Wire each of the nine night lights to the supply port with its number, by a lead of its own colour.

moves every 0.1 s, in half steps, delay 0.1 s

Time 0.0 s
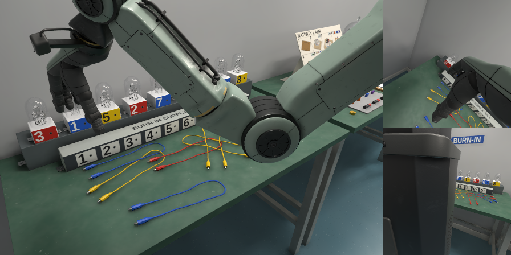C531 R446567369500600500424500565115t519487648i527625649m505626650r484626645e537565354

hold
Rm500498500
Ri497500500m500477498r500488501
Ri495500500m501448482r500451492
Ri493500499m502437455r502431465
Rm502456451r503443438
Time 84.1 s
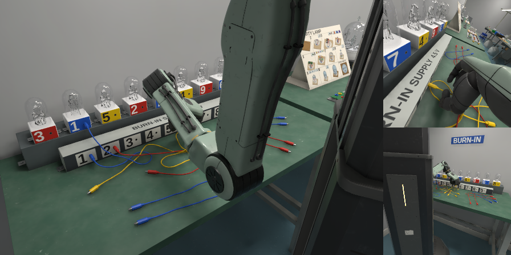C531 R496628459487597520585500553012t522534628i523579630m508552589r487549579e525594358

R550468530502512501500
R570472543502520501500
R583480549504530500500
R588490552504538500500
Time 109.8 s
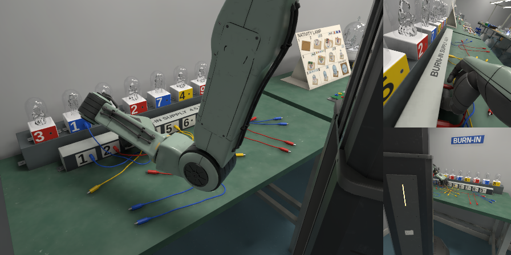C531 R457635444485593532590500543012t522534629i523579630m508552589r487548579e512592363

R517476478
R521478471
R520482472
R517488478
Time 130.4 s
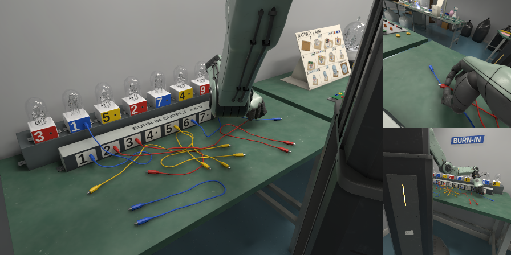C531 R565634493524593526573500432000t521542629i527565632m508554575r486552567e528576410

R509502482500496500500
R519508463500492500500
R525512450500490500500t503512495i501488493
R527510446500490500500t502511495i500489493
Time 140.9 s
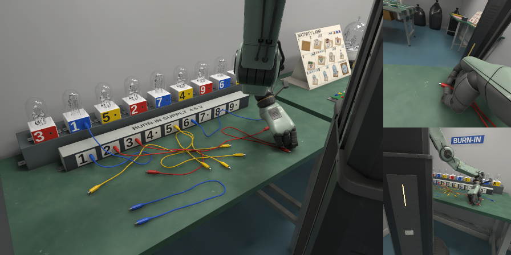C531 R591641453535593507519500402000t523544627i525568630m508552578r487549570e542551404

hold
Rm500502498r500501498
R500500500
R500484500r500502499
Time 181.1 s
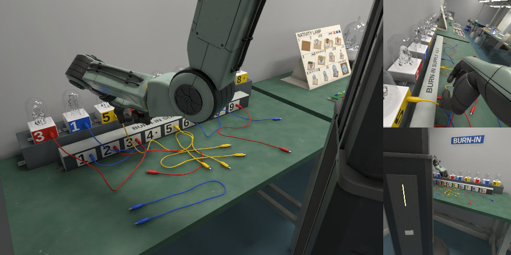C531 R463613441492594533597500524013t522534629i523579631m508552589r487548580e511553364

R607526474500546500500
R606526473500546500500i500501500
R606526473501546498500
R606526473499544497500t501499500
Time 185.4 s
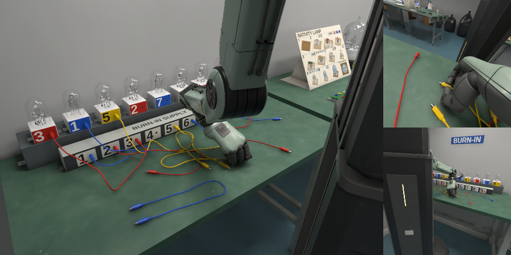C531 R542642434529593522560500420000t523543626i525568628m508552584r487549575e524554368

Rt501506498m500500496r500501497
Rt501507498m500500496r500501497
Rt501509497i502491496r500501497
Rt501511496i502489495m500501498r500501497
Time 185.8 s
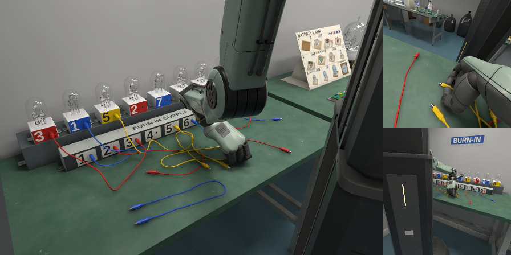C531 R542641434529593522560500420000t522543627i525567629m508552579r487549571e524554368

R500500500t502514494i503487493r500501498
R500486500t503516492i503485491m500502499r500502499
R501470503500498500500t503518490i500483489m500501499
R502454508500492500500t504514492i497488492m500501499r500501499
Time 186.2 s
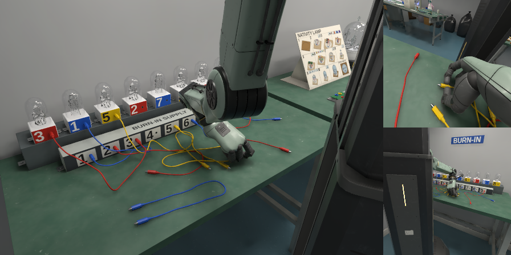C531 R542640434529593522560500420000t521543628i531565630m508554576r487551568e524554368

R504448519500484500500t503510495i500491494m500500499
R507456538500468500500t503508496i501493495
R509468556497454501500t502510495i502491494
R510472566497446501500t502512494i502488493
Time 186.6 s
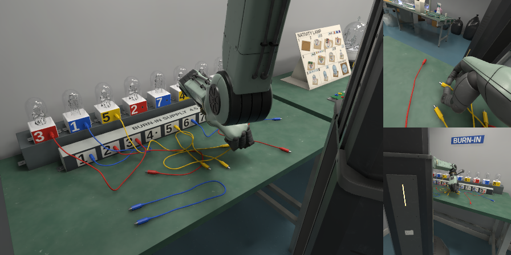C531 R543630438525594525571500430000t523543628i525567630m508554575r487552567e526554363

R512474567500444500500t502514493i502487492
R512480567500444500500t503516492i503485491
R510484566500444500500t503517490i504483489
R512490567500444500500
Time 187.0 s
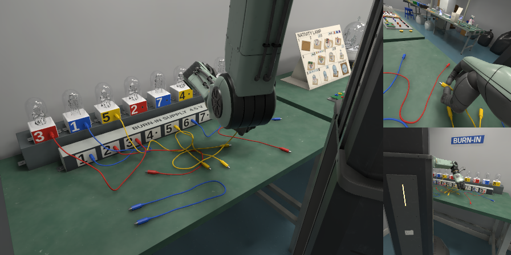C531 R545624455510594531595500469000t523543628i525567630m508554575r487552567e527555360

R512498567500444500500t503519490i504481489
R511504569500444500500
R509510570500444500500
R509514570500444500500
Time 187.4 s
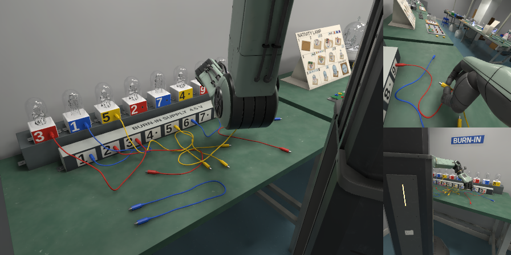C531 R547624470496595531599500512000t523543628i525566631m508554575r487552567e528554361

R511518569501444498500
R502522570501450498500
R492524571502460501500
R483526563502474501500
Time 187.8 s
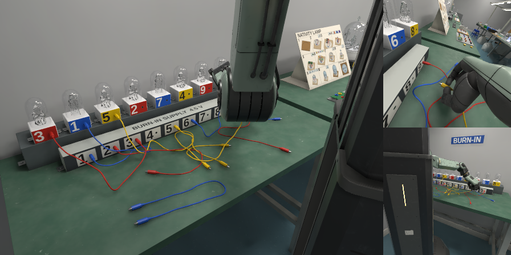C531 R547629485486596526587500549000t522543628i525566631m508554575r487552567e529553370

R476524551502488501500
R474520540500496500500
R479516529t502521489i504481488
R487508516
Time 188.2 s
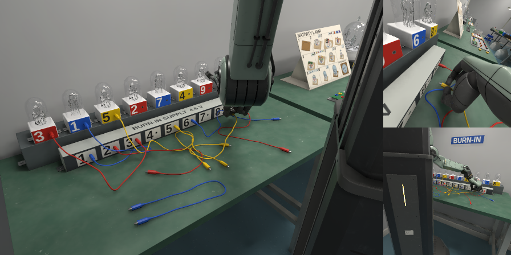C531 R543633495483596524582500557000t522543628i525566631m508554575r487552567e529551379

R495502504502500501500t503519490i504482489
Rt502515492i503485491
Rt501511495i502489494m500501499r500501499
Rt501510495
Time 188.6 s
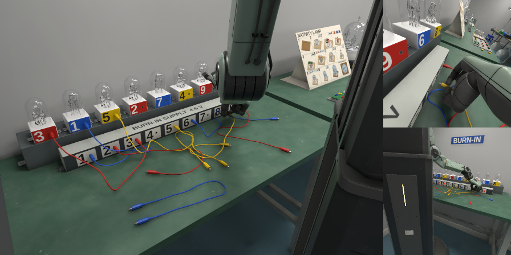C531 R541635497483595525582500557000t522544629i525567631m508554575r487552567e529551382

R499500502
R495498508497498498500t502510495m500499501r500499501
R490496515493496496500
R489496517495498497500
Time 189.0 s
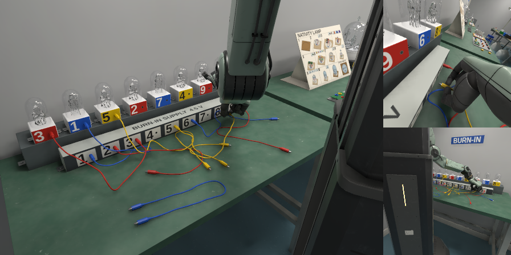C531 R541634498483596524582500558000t522543629i524567632m508555574r487552566e529550383

R490498512
R492500509498504499500
R493500507500506500500
R494498506t502512494i503487493
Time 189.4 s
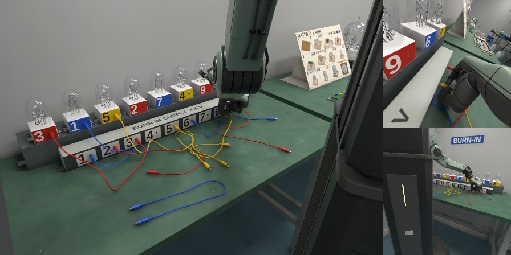C531 R539634501485597521582500557000t522543629i524567632m508554575r487552567e528549387

R497498505500502500500t503514493i503485491
Rt503516492i502484490
Rt503518490i501482488
Rt504520489i503480487
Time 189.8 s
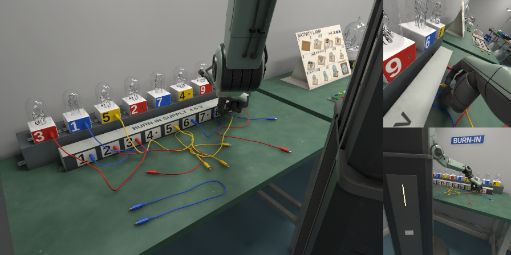C531 R539634501485597522583500555000t521544629i526567632m508554575r487552567e527548388

Rt505521488i504479486
hold
Rt505524486i505476483
Rt505525485
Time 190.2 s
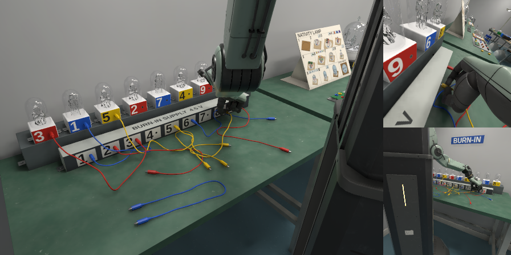C531 R538634501485597522583500556000t520544629i525567632m508554575r487552567e527548388

R497500505i505475482
R495500508i505475482
R492500512498502499500
R490500515
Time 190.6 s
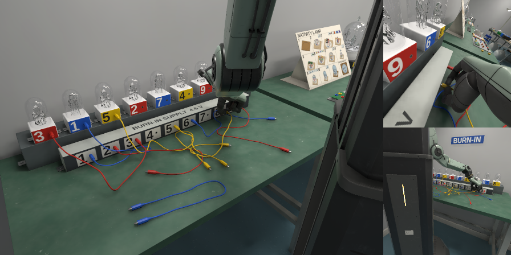C531 R538634501486597522583500555000t520544629i525567632m508554575r487552567e527548389

R489500517
R489500514498502499500
R489498514
R489498514
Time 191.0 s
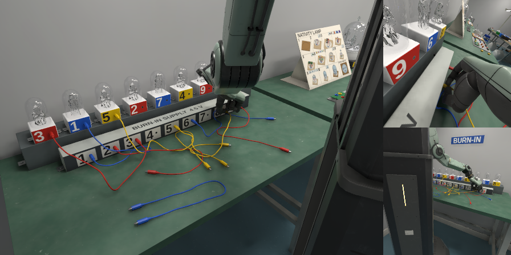C531 R537634502487597521584500554000t519544629i525567632m508554575r487552567e526547391

R489496514
hold
hold
R496498507
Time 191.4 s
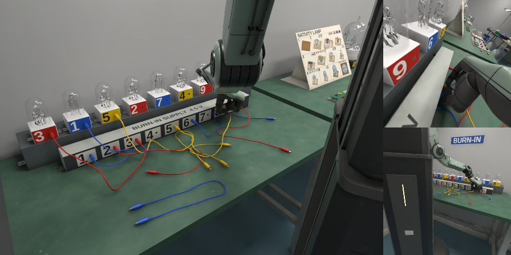C531 R537634502487597520584500554000t519544629i524567632m508554575r487552567e526547392

R501498503500500500500
R501500503t505517490i504483487m500499503r500499503
R499500502t504502497i501498495m500498509r500497507
Rt503491501i499510498m499500510r500499508
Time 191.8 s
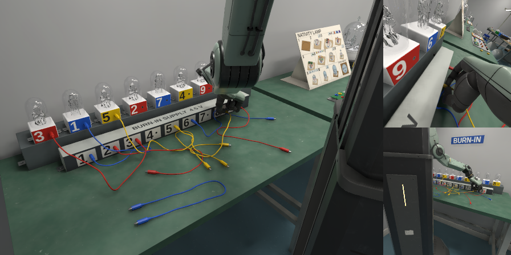C531 R537634502487597520584500554000t519544629i524567632m508554576r487551568e526547391

Rt503489502i499511499m499501509r500499507
Rt501489501i498510500m500500506r500499506
Rt500496499i499504500
Rt500500499i500500501
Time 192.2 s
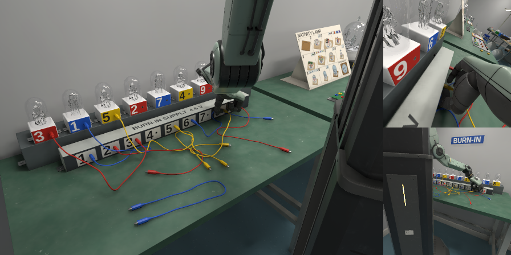C531 R537634503487597520584500554012t523534629i523578630m508553588r487549578e526547391

R501498498i500499501
R505488492i500499500
R511480486
R518478476
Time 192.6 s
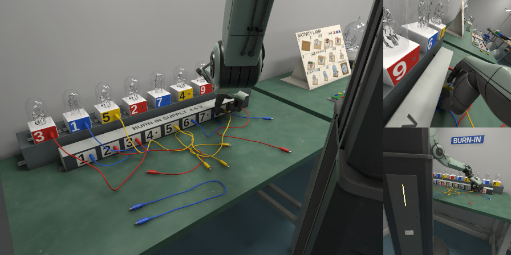C531 R538632501487597520584500554012t523534628i523578631m508552589r487548580e527548388

R521478471
R519484470
R517488478
R509494489
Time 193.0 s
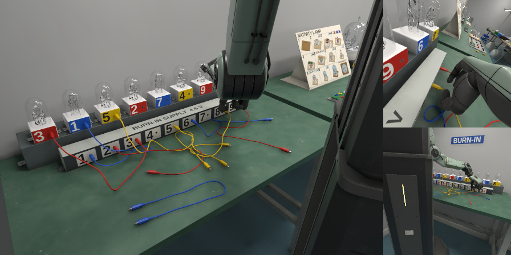C531 R542628496487597520584500554012t523534628i523578631m508552589r487548580e528551382

hold
hold
hold
hold
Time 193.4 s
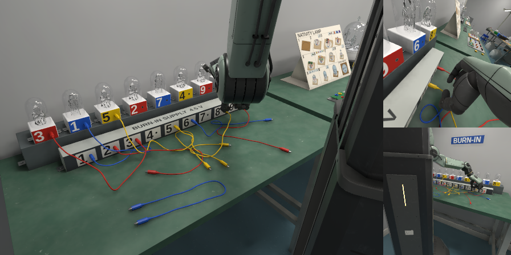C531 R543628495487597520584500554012t523534628i523578631m508552589r487548580e528551380

hold
R493484486500498500500
R483468470500492500500
R476462456502474501500
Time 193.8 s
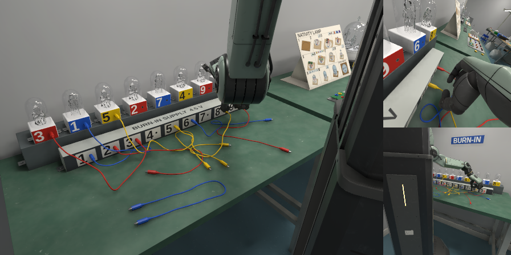C531 R543626494487597520584500554012t523534628i523578631m508552589r487548580e528552378

R471462448502458501500
R477472454501452503500
R483484468501452503500
R486490477501452503500
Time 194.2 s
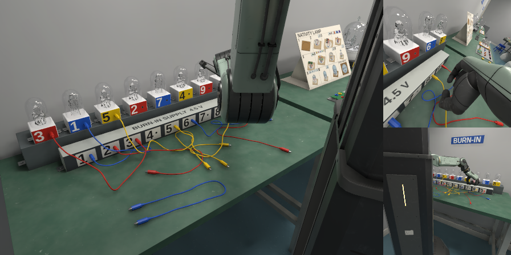C531 R537618483481597516567500575012t523534628i523578631m508552589r487548580e529554363

R486490477501452503500
R486488477501454503500
R487490475501454503500
R487490475501452503500
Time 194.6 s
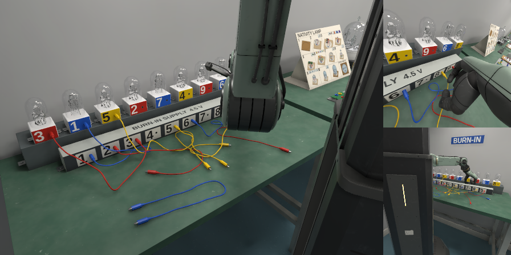C531 R533616478475596509536501593012t523534628i523578631m508552589r487548580e529555358

R486492474501450503500
R483492475501448503500
R481492471501442503500
R480494468498436503500
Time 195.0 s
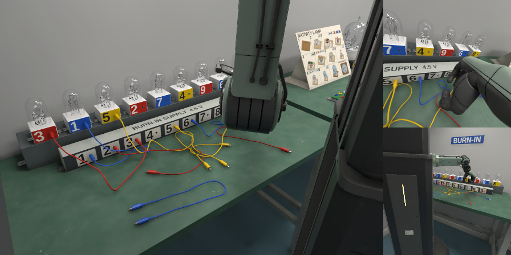C531 R530614472472596500498500600012t523534628i523578631m508552589r487548580e530555358

R478496467498432503500
R477498466498432503500
R477502466495432504500
R475504465493432503500
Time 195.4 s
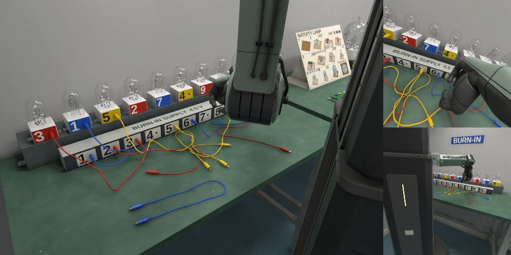C531 R525613464474596486450499587012t523534628i523578631m508552589r487548580e533554366

R475506465494432501500
R476510463496432502500
R476512463496434502500
R475512465496434500500
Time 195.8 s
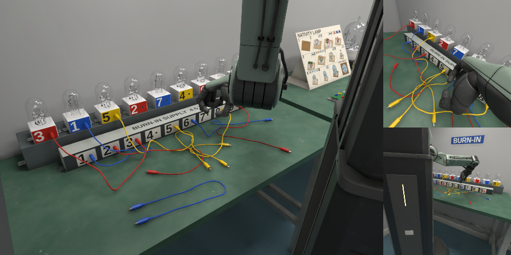C531 R520614455484595473414499550012t523534628i523578631m508552589r487548580e535552377

R477514466494436498500
R475516465494436498500
R474516462496436500500
R473516461496436500500
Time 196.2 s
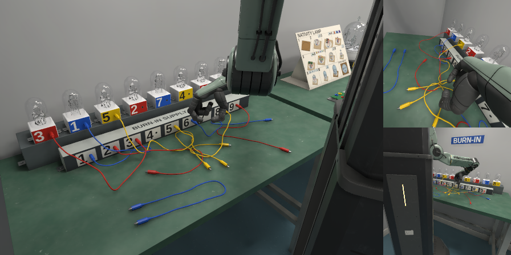C531 R515617447499594467400500503012t523534628i523578631m508552589r487548580e534549387

R468532453496440500500
R465550447497448498500
R472550451498468499500
R479540465500488500500
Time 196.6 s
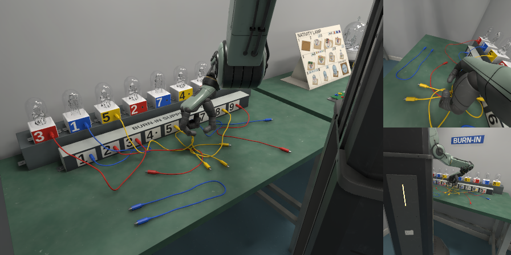C531 R509624437515593468409500458012t523534628i523578631m508552589r487548580e528547391

R490524482500498500500
hold
R500500500
hold
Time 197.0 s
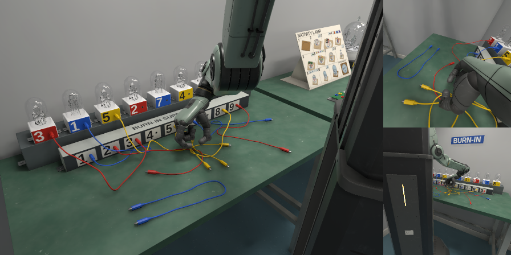C531 R506630432517593468412500453012t523534628i523578631m508552589r487548580e526548389

hold
R508506488
R519514474
R528520461500498500500
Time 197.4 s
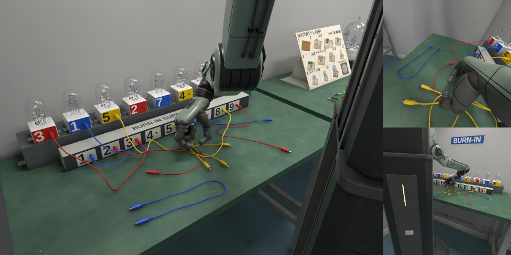C531 R507631431517593468412500453012t523534628i523578631m508552589r487548580e527549388

R533524452500496500500
R528530456
R521532468500498500500
R511530483
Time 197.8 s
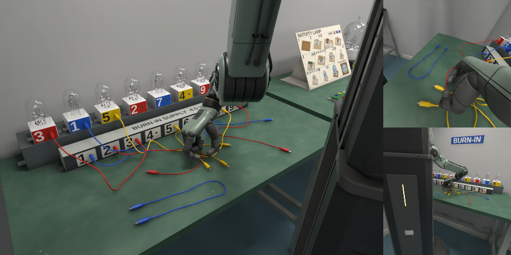C531 R513636422517593469412500452012t523534628i523578631m508552589r487548580e529551380

R503526495
R500516500
R500504500
hold
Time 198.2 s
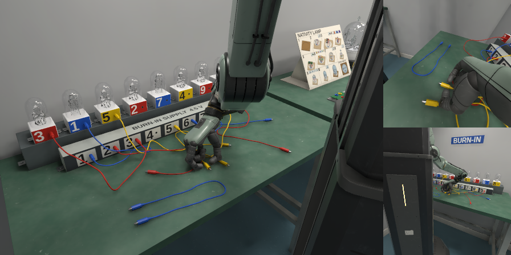C531 R515641420517593468413500451012t523534628i523578630m508552589r487548580e529551381

Rt499502500i500498500
Rt499504500i500495500
hold
Ri500495500
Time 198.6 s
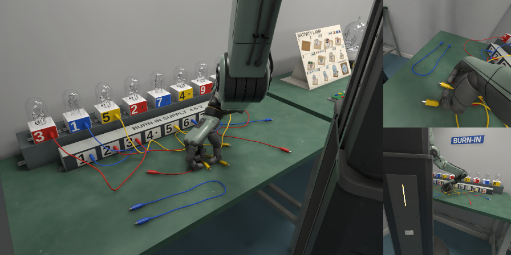C531 R515641420518593469413500451008t523536628i524575630m508552589r487548580e529551380

Rt499503500i500495500
hold
Rt500503500i501495500
Ri501495500
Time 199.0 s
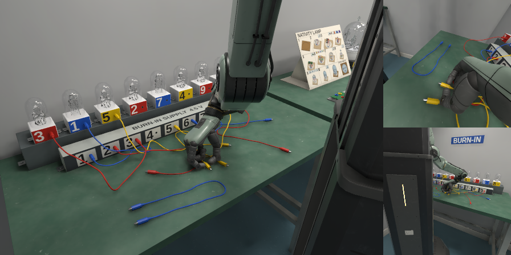C531 R515641420518593469413500451003t523539628i524569630m508552589r487548580e529551380

Rt500503500i501495500
Rt500501500i500498499
Rt500510496i501491495m500500498r500500498
Rt501517492i503484490m500500496r500500496
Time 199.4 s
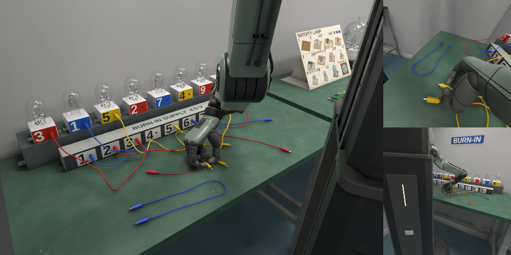C531 R515641420517593469413500451000t523540628i525566631m508552589r487548580e529551380

Rt502520490i504482488
Rt502520490i504482489m500500496r500500496
Rm500500496r500500497
Rm500500496r500500497
